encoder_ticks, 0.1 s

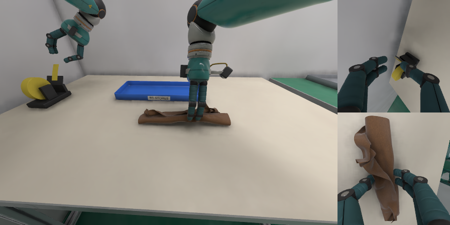R joints 98 1 -79 37 98 -95 -145, 459 89 34, -31 -11 -94, -89 -32 33, 41, tips 0 -50 145, 12 7 147, -12 9 148. L joints 94 61 -110 31 -95 99 -66, 459 663 158, -52 54 -66, 38 -54 -75, 28, tips 0 23 145, 12 -22 146, -12 -22 147. Torso joints 460. Base. Head 26 34. Camera 186 38 224, 74 36 -56, 43 -90 0
3168,2061,1147,2468,3159,964,400,41,0,-50,145,12,7,147,-12,9,148,3115,2745,795,2396,962,3177,1297,28,0,23,145,12,-22,146,-12,-22,147,460,0,0,2048,2341,2439

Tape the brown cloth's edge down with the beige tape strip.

3169,2062,1148,2470,3159,964,401,26,0,-22,142,12,-12,138,-12,-11,138,3116,2759,794,2427,960,3169,1309,28,0,23,145,12,-22,146,-12,-22,147,460,0,0,2048,2340,2439
